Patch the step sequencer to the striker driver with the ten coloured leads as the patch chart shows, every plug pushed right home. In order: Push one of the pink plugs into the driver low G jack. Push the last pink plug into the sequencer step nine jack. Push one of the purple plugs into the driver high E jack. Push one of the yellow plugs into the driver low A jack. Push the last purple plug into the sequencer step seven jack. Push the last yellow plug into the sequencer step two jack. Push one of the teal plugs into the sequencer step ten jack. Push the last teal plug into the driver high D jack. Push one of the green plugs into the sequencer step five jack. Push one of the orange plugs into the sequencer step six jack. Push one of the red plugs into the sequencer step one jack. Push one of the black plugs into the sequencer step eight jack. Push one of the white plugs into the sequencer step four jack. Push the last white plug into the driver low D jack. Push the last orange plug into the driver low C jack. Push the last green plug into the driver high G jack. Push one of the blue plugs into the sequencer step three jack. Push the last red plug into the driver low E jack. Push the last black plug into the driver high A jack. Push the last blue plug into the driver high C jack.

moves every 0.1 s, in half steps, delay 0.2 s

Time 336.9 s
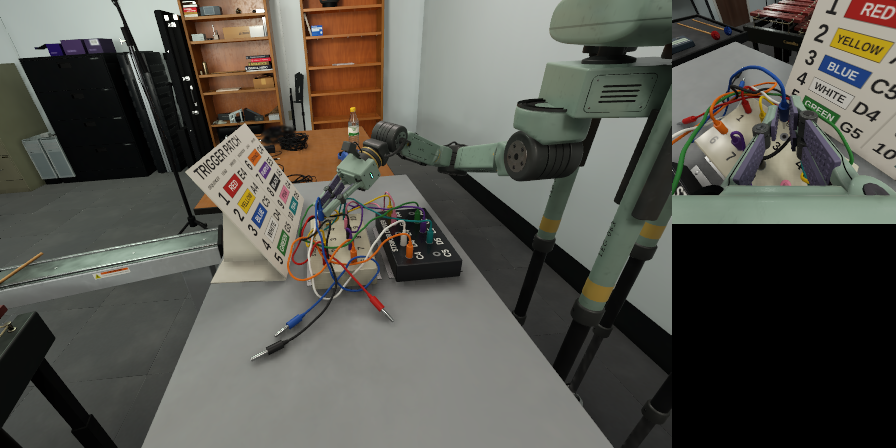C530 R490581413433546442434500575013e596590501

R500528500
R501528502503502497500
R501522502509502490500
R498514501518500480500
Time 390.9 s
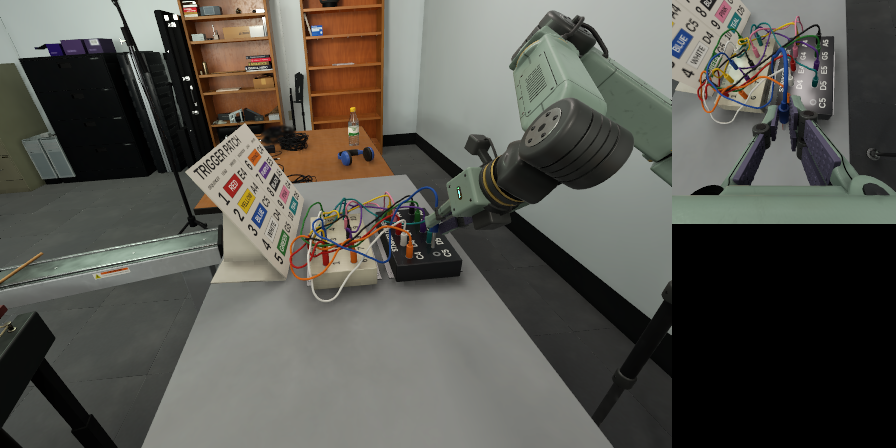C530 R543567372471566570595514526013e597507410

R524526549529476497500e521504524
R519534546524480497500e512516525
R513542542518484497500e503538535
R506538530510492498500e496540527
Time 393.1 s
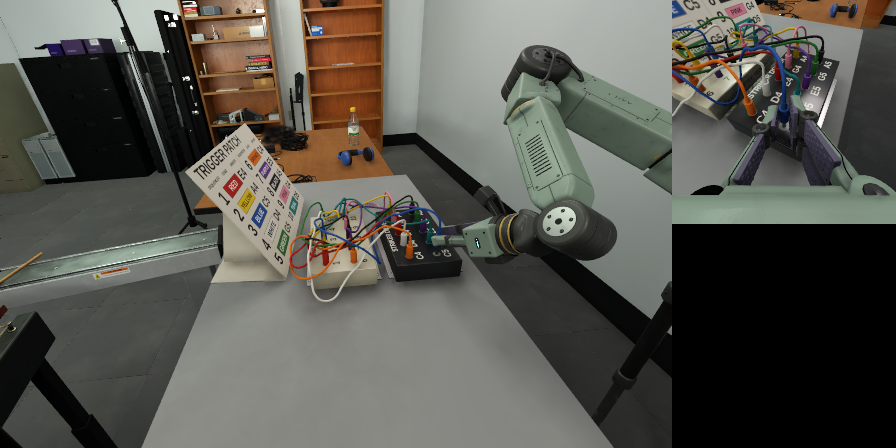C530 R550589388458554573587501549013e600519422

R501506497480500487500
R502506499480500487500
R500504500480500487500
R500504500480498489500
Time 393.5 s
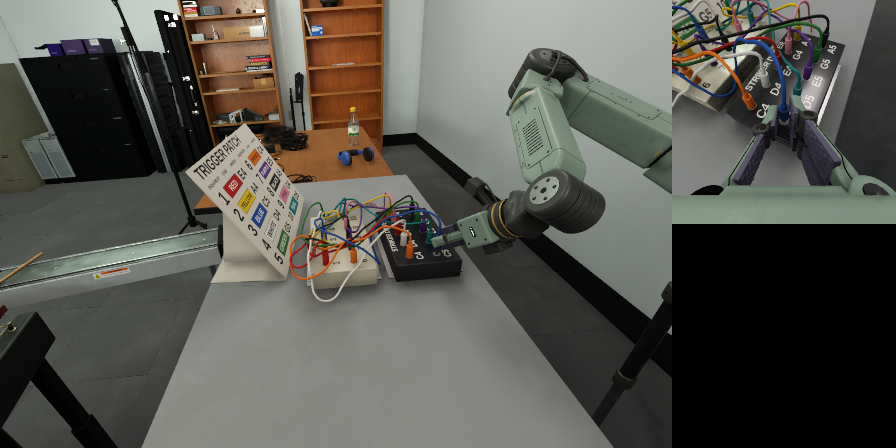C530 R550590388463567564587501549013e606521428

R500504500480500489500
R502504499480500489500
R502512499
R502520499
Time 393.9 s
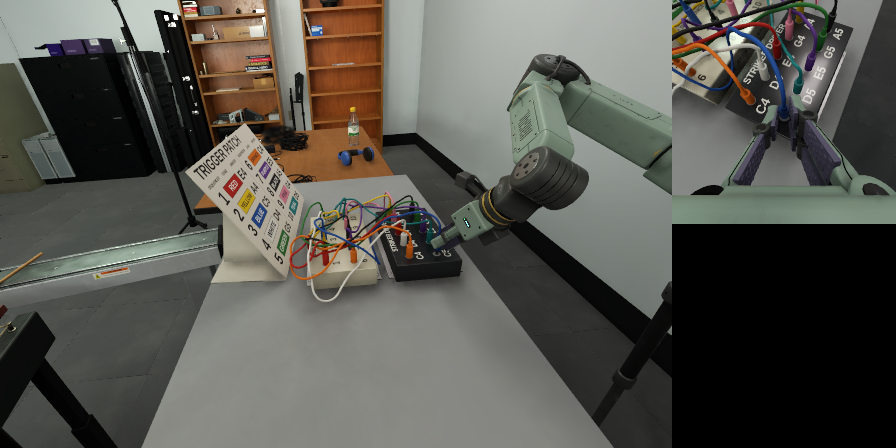C530 R550590388468578555587501549013e611524432

R502528499
R502532499
R502530499
R501522497
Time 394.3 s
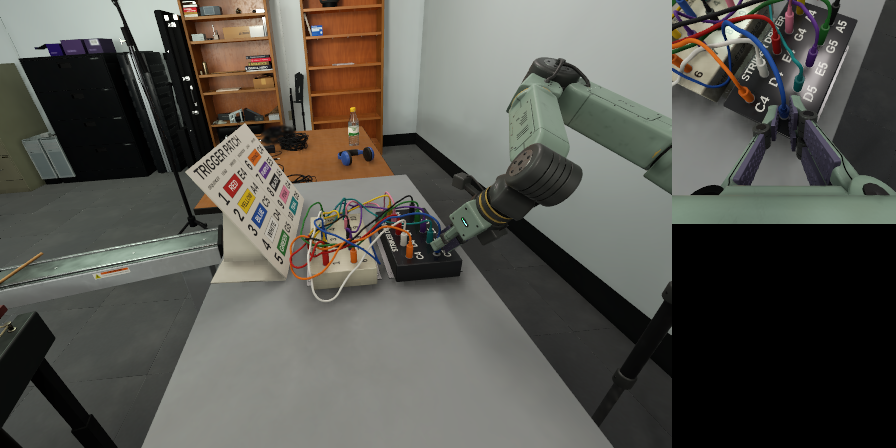C530 R550592388468578554587502549013e611525433

hold
hold
R502518499
hold
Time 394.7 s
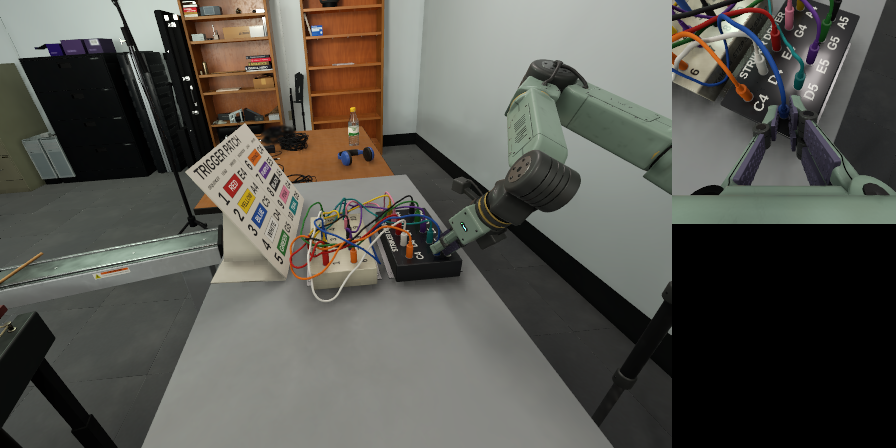C530 R550593388468578554587502549013e610526433

R502516499
R500508500497500499500
R500500500500500500510
R500498500500500500508
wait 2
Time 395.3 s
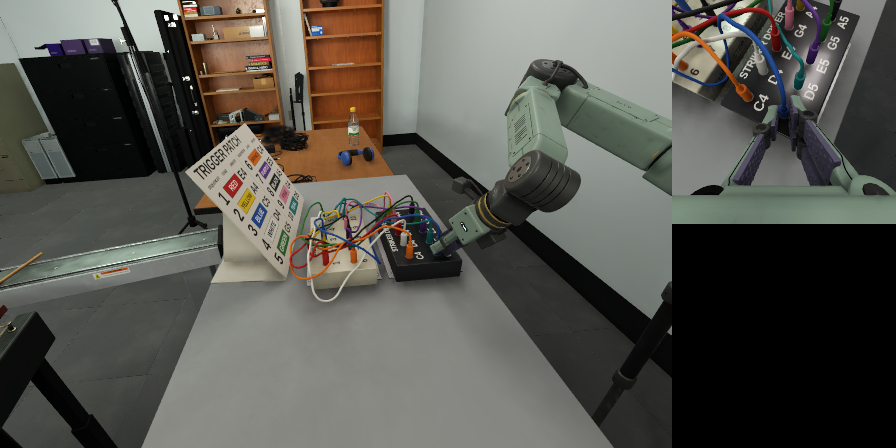C530 R550593388468578554587502549014e611526433

R499498498
R504488490
R511472480
R520456470
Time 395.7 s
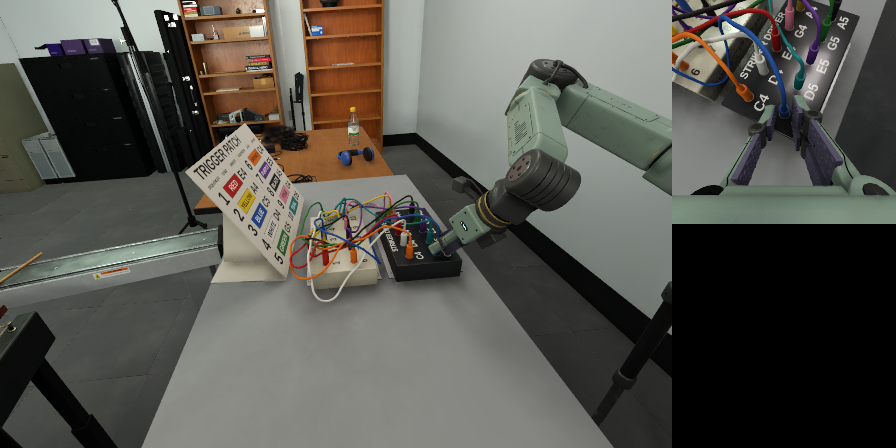C530 R550592387468578554587502549021e611525432

R522448463501500502500
R516456465505496502500
R506470467509490505529
R496480463515484511500
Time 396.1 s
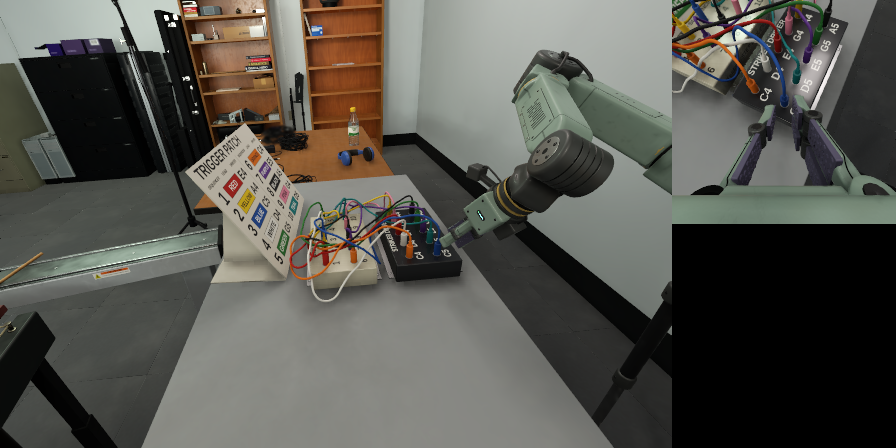C530 R554584381467577554587503549021e610521430

R487484451521478515500
R473490440524474516500
R465494434521474515500
R461496436518480512500
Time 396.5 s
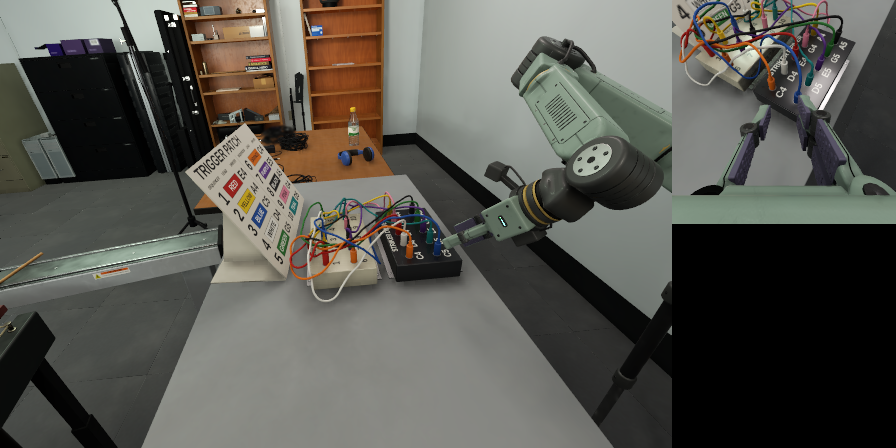C530 R552579373454567558580502560038e604516423

R462498444512486508500
R470500458506492504500
R481502473
R490500485
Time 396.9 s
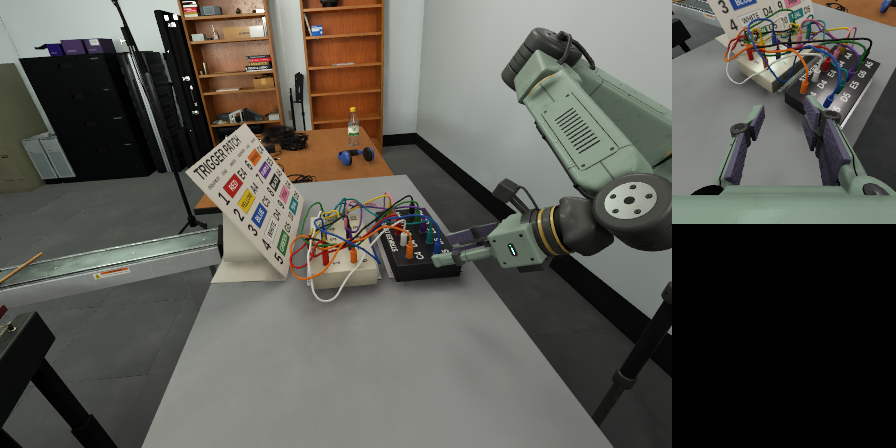C530 R544579360442557559571500570050e592512409

R495500493
hold
hold
hold
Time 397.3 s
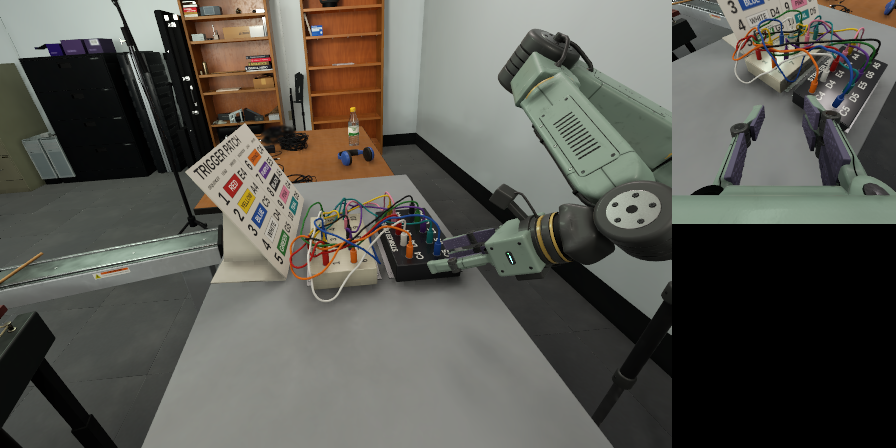C530 R542579358442557559571500570050e589513406

hold
hold
hold
hold
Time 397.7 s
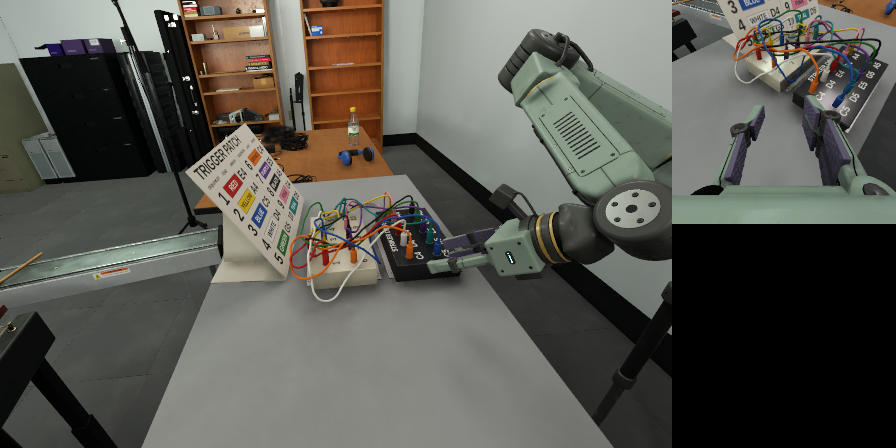C530 R542579358442557558571500570050e589513406

hold
hold
hold
hold
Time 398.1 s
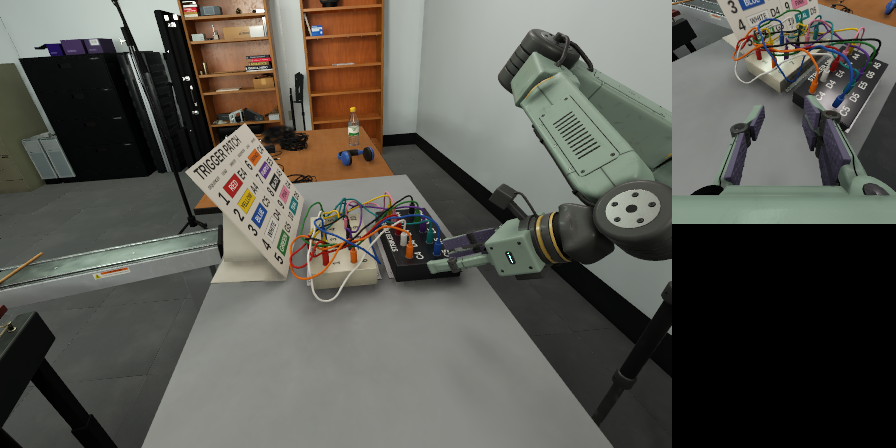C530 R542579358442557558571500570050e589513406

done
